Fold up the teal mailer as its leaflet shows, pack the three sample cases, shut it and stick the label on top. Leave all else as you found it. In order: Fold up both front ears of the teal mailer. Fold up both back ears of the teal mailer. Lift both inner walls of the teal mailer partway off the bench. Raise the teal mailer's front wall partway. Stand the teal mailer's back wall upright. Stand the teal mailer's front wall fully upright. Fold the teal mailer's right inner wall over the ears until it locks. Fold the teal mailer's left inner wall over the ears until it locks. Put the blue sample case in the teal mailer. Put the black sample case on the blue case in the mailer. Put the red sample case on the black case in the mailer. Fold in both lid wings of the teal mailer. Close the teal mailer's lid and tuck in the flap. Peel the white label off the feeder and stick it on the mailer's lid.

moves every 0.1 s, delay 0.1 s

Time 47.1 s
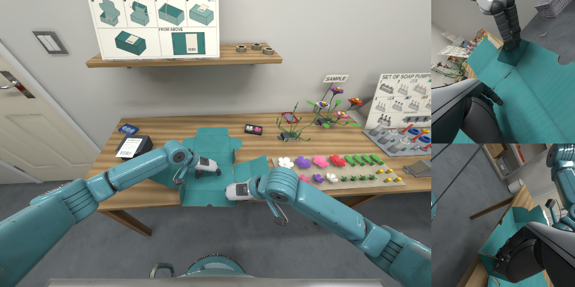C548 R519630306511594533401510505000t515539624i521550625m503551626e599597258 L492642331499599512401501485056t515503624i513407625m506456569e412587281 E500548

R499489510 Li502501501
R499491509t506538478i497476486 Lt500494501i502502500m500500502
Lt500490501i502507501m500501500
R499495503 Lt500486501i502511501m500500497
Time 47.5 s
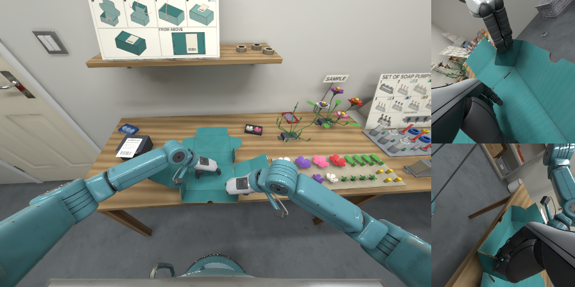C548 R519628309511594534401510505000t515539624i521550625m503551626e599596261 L492641331500599512401502484056t515502624i513407625m506456570e412587280 E500548

Lt500487501i503510501
Lt500489501i503508501m500500497
Lt500491501i503507501m500500497
R501496506497499500500 Lt500493501i503505501m500499498
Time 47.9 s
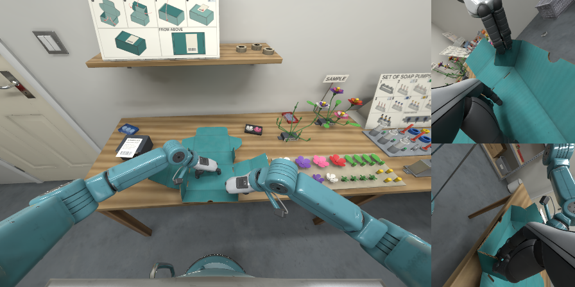C548 R519628309511593534401510505000t515539624i522550625m503551626e598596261 L492641331500599512401502484056t515502624i513407625m506456566e412587280 E500548

R503496515489497500500 Lt500494501i503503501m500499500
R504496521483497499500 Lt500495501m500500502
R503496520481499499500 Lt500496501i503502501m500501503
R501497516481500499500 Lt500497500m500501503
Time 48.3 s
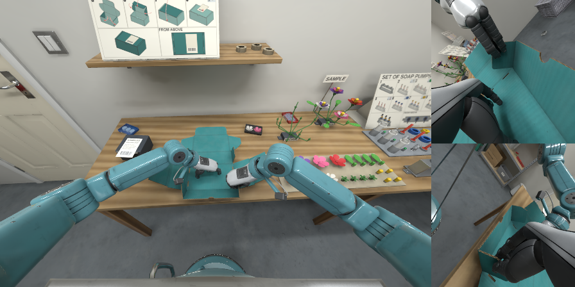C548 R520627314511598514401511500000t515539624i522550625m503551626e595593270 L492641331498599512401500484055t515501624i513406625m506456567e412587281 E500548

R500498515481500500500 Lt501495501i503505501
R500499516481500500500 Lt501491501i503509501m500500499
R500501516480500499500 Lt501492501i503508501m500500497
R500503516481501499500 Lt501493501i502507501
